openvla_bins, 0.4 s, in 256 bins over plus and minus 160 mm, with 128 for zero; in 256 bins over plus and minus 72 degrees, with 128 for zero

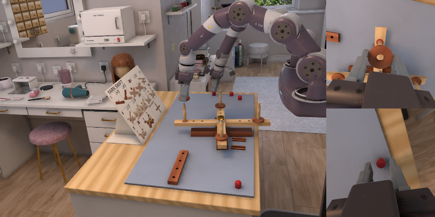R 313 -125 1853, -14 86 50, 43 -40 81, 37. L 97 -55 1366, -4 90 43, 26 -40 88, 50. Base. Camera 703, -8 -91 -40

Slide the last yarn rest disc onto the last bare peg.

129 148 136 128 128 128 101 128 149 137 128 128 128 108 128 128 128
